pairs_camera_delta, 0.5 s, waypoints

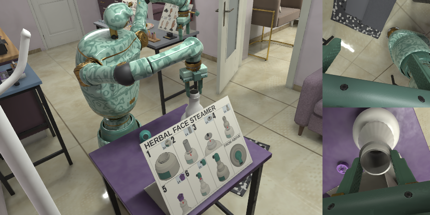R 148 -69 1106, 10 83 55, 95 -24 19, 47. L 151 -469 1593, 10 83 55, -44 53 -72, 110. Base. Camera 792, -10 -83 -55

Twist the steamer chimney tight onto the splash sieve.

R: position x=+1 y=+5 z=+5 rotation rx=+5.8 ry=+47.2 rz=+32.2 grip=-10 | L: position x=+1 y=+0 z=+0
